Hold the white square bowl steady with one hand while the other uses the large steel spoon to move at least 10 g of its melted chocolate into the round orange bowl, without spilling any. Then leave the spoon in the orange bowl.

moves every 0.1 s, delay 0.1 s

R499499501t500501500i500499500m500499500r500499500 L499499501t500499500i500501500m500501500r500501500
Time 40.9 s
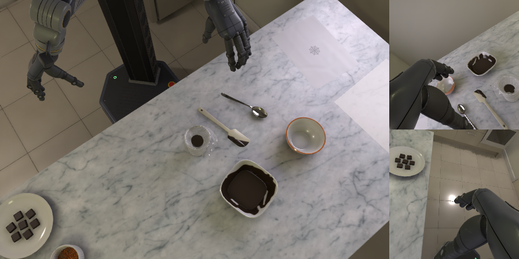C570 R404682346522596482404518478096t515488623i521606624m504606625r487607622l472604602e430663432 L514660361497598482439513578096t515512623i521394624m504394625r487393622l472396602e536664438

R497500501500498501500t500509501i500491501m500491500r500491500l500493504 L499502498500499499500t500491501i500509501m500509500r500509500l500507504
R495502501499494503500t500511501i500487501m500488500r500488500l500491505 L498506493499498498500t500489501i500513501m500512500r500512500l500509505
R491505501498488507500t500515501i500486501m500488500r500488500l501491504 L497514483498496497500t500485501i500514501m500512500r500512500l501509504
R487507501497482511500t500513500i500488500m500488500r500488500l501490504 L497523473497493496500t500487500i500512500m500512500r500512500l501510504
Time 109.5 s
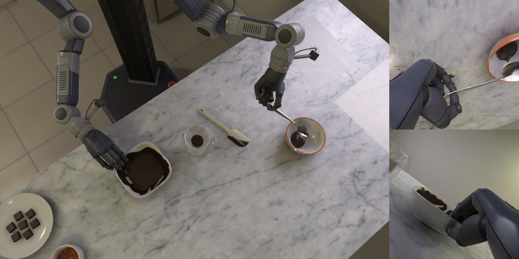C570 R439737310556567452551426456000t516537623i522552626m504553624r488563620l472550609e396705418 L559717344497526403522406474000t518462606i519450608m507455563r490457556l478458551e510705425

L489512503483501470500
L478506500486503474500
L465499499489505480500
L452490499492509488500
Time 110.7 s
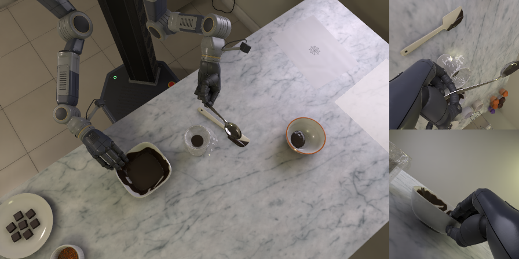C570 R439737310556567452551426456000t516537623i522552626m504553624r488563620l472550609e396705418 L504704344461497408475404513000t518462606i519450608m507455563r490457556l478458551e468724436

L439492494500518500500
L439498494500518500500
L439505493500517501500
L441512491500513501500
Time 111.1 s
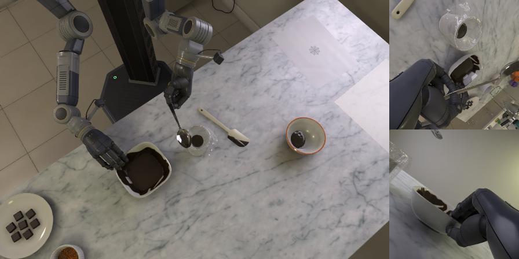C570 R439737310556567452551426456000t516537623i522552626m504553624r488563620l472550609e396705418 L474702342435498424480404520000t518462606i519450608m507455563r490457556l478458551e465724437

L444520491502508501500
L450526492508504502500
L459527493515501503500
L473521494523500505500e537500482
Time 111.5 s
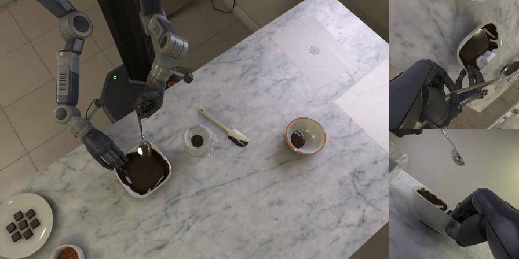C570 R439737310556567452551426456000t516537623i522552626m504553624r488563620l472550609e396705418 L452710339428500431484403516000t518462606i519450608m507455563r490457556l478458551e460724441

L486514495528500507500
L498512494530500508500
L501511493527500507500
L502515493518500504500
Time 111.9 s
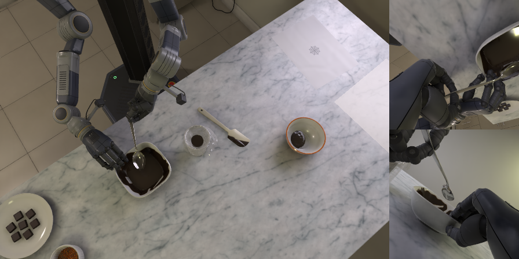C570 R439737310556567451551426456000t516537623i521552626m504553624r488563620l472550609e396705418 L445718336427520435493403478000t518462606i519450608m507455563r490457556l478458551e478722429

L501519496510500502500
Rt501514496 L500517499
L500512499
L501507496498500500500
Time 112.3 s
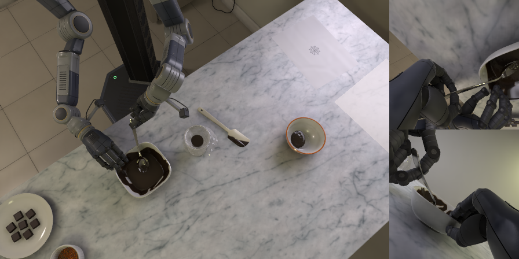C570 R439737310556567452551426456000t515537623i521552626m504553623r487563620l472550609e396705418 L445726334426529439497409460000t518462606i519450608m507455563r490457556l478458551e484720423

L502505494497500499500
L502504492496500499500
L502504491496500498500
L502504491495500498500
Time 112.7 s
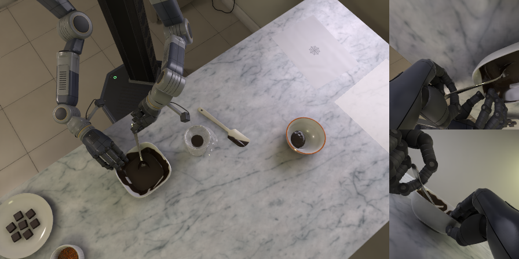C570 R439737310556567452551426456000t515537624i521552626m504553624r487563620l472550609e396705418 L446729330426527438496407464000t518462606i519450608m507455563r490457556l478458551e483720423

L501504492495500499500
L501503494494500499500
L501503495491500497500
L500504499485500496500
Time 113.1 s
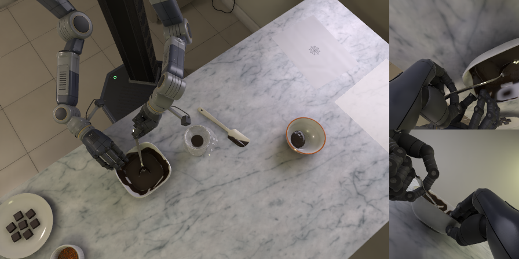C570 R439737310556567452551426456000t515537624i521552626m504553624r487563620l472550609e396705418 L447731326426523436494404472000t518462606i519450608m507455563r490457556l478458551e483720423

L499503503479500495500
L498498505474499493500
L498493504473499492500
L499490503478499494500
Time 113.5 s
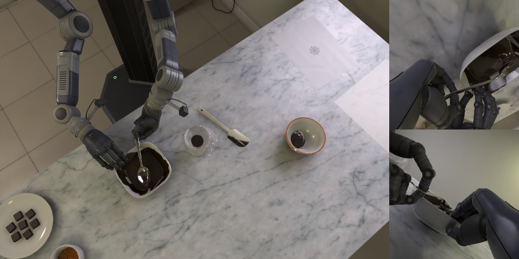C570 R439737310556567452551426456000t515537624i521552626m504553624r487563620l472550609e396705418 L447731327428507431487401504000t518462606i519450608m507455563r490457556l478458551e470723435

Ri499493497 L500490502484500496500
L500493502492500498500
hold
L499499501
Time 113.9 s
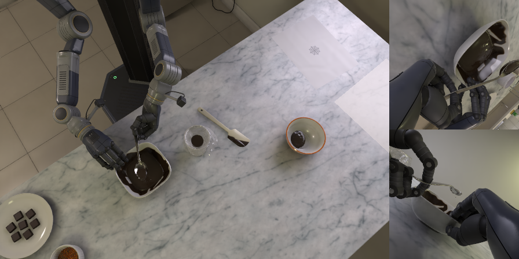C570 R439737310556567452551426456000t515537624i521552625m504553624r487563620l472550609e396704418 L447728327428497431482404523000t518462606i519450608m507455563r490457556l478458551e458723442

L499500501499500500500
hold
L499499501
hold
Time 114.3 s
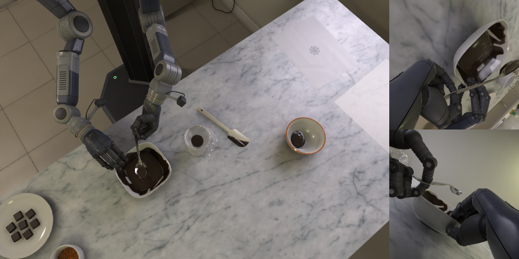C570 R439737310556567452551426456000t515537624i521552625m504553624r487563620l472550609e396705418 L447728327428496431482404524000t518462606i519450608m507455563r490457556l478458551e458723443

hold
hold
hold
hold
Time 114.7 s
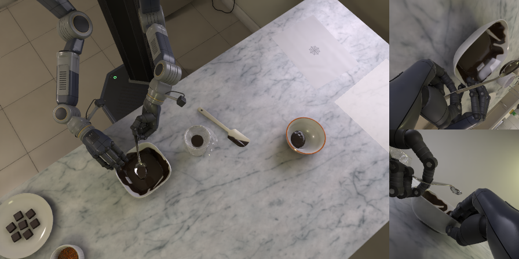C570 R439737310556567452551426456000t515537624i521552625m504553624r487563620l472550609e396705418 L447728327428496431482404523000t518462606i519450608m507455563r490457556l478458551e458723443

hold
hold
hold
hold
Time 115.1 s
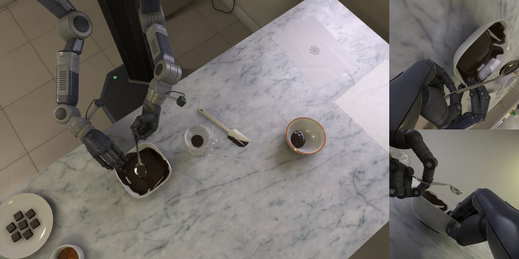C570 R439737310556567452551426456000t515537624i521552625m504553624r487563620l472550609e396705418 L447728327428496431482404523000t518462606i519450608m507455563r490457556l478458551e458723443

hold
hold
L501493502
L505484503
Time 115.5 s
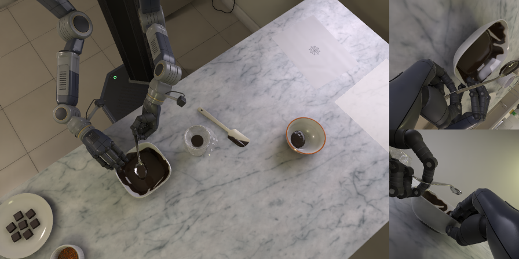C570 R439737310556567452551426456000t515537624i521552625m504553624r487563620l472550609e396705418 L447727327428496431482404523000t518462606i519450608m507455563r490457556l478458551e458723443

L512473505
L519465507
L528462509500499500500
L536463511500498500500
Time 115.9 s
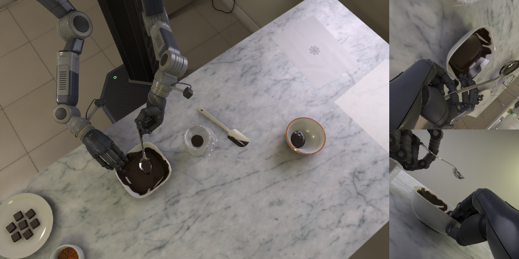C570 R439737310556567452551426456000t515537624i521552625m504553624r487563620l472550609e396705418 L452717329428497430482404523000t518462606i519450608m507455563r490457556l478458551e462724440

L542470513500495500500
L546477514499492500500e516499496
L549485514499489500500e510499500
L550492514500486500500e505499501
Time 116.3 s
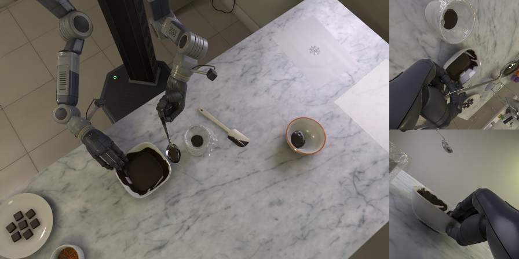C570 R439737310556567452551426456000t515537624i521552625m504553624r487563620l472550609e396705418 L474704334435497424480404521000t518462606i519450608m507455563r490457556l478458551e470723436

L550498513500485500500
L551503513499485500500
L552507512499485500500
Rt502515495 L551510510500485500500
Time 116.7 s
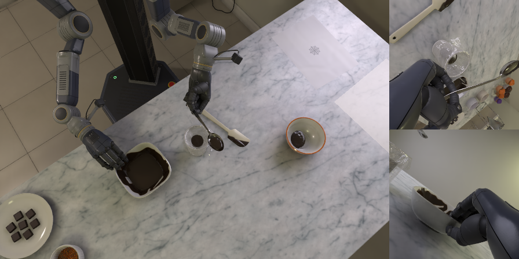C570 R439737310556567452551426456000t515537624i521552625m504553624r487563620l472550609e396705418 L498704338454496411476404517000t518462606i519450608m507455563r490457556l478458551e471723436

L550513509500485499500
L550515509500485499500
L550517508500485500500
L549519507500485500500
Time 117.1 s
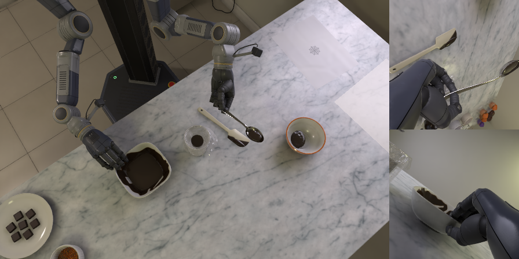C570 R439737310556567452551426456000t515537624i521552625m504553624r487563620l472550609e396705418 L521710341474497403473404511000t518462606i519450608m507455563r490457556l478458551e472723436

L548521507500486500500
L548522506500486500500e512498501
L546522506501488500500e516497501
L542519507502491502500e520496499
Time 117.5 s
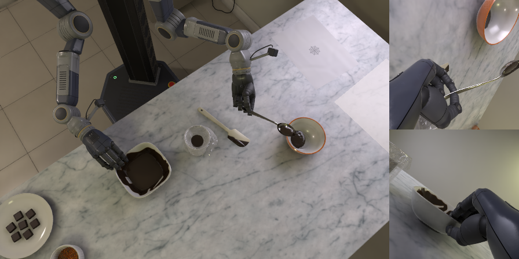C570 R439737310556567452551426456000t515537624i521552625m504553624r487563620l472550609e396705418 L544720342495497400472404505000t518462606i519450608m507455563r490457556l478458551e476723436

L532511506504494508500
L522502505508496514500
L511491503511498520500
L504483502514499525500
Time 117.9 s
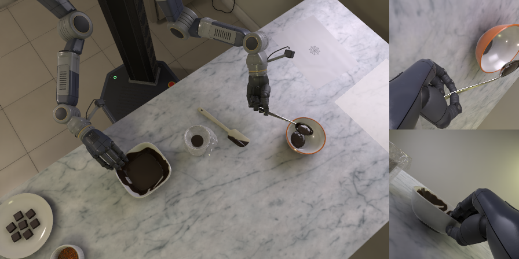C570 R439737310556567452551426456000t515537624i521552625m504553624r487563620l472550609e396705418 L557724344502506400486401494000t518462606i519450608m507455563r490457556l478458551e487720434

L504480500515500528500
L506479497515500528500e553464482
L510478495515500528500e551456478
L513479494514500527500e546450473
